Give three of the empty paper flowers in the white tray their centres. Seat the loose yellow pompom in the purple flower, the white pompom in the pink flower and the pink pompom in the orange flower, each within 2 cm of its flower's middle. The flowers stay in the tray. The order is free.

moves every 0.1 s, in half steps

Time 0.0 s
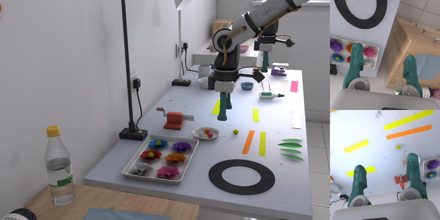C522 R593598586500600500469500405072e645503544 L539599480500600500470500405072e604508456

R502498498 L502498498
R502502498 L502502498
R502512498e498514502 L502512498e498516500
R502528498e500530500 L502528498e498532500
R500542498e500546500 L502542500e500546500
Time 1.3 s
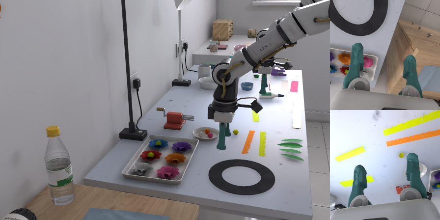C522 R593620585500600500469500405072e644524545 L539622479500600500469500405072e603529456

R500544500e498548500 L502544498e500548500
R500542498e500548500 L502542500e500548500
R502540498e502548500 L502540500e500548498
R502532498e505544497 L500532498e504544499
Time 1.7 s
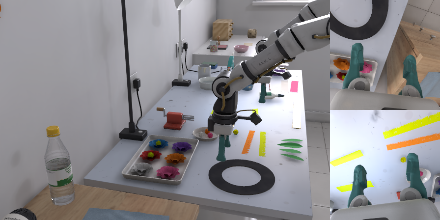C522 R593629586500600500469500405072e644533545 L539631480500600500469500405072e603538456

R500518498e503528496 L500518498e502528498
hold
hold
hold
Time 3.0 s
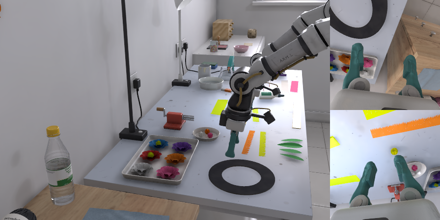C522 R577640583481598505474500403032e639539547 L545625478490599503469500405072e615536452

R441548488508494529500
R455542490507496523500
R471532494504496515500
R486518496501498508500
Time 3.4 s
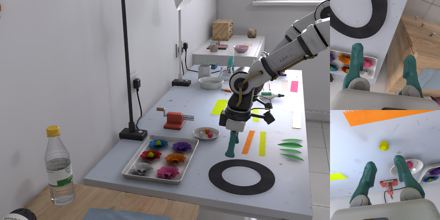C522 R568648581467594508477500403032e634543551 L545626477490599503469500405072e615536452

hold
hold
hold
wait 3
L502496498
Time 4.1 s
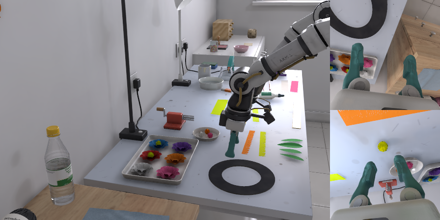C522 R567649581465594508478500403032e634544552 L545626477490599503469500405072e615536452

R502496498
hold
hold
hold
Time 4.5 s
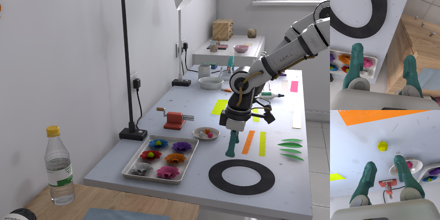C522 R568649581465593508478500403032e634544552 L545625477490599503469500405072e615536452

R498516500
R496534499
R496550501
R498550500
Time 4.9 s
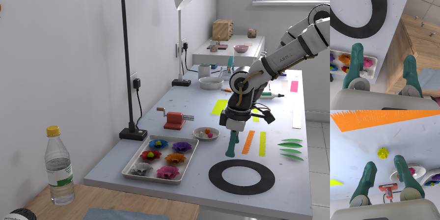C522 R567656581466594508478500403032e631547554 L545625477490599503469500405072e615536452

R500540500
R500526500502500502500
R502512500
R502504498
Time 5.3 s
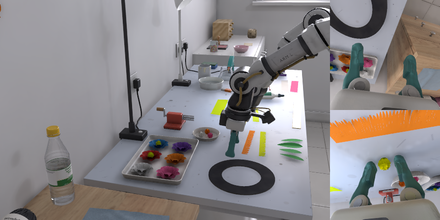C522 R566661581465593508478500402032e628550557 L545625477490599503469500405072e615536452

hold
R500498498500500500482
hold
R502498500
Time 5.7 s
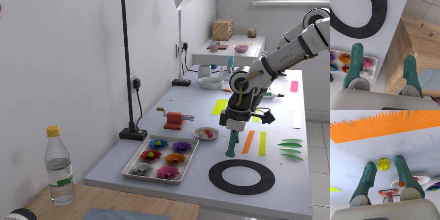C522 R566661581465593508478500402029e628550557 L545625477490599503469500405072e615536452

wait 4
R500500498500500500496
hold
hold
R500480498
